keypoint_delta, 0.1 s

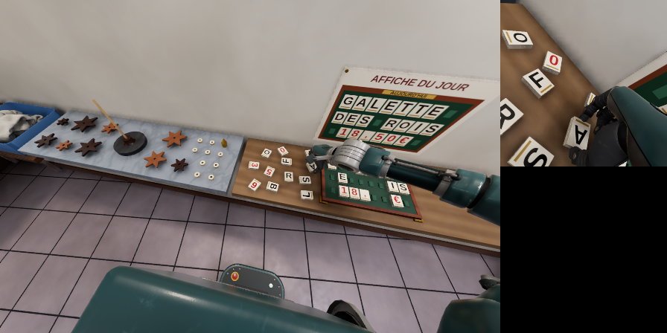R 252 554 383, 0 100 0, -9 0 100, 21, tips 13 22 124, 18 72 125, 6 44 69, -10 41 61, -20 39 56. Base. Camera 1464, 0 82 57, 100 0 0

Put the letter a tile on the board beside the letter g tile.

R498495501504499512498499482t505516497i499484496m500500497r500500497l500500499 B500500500
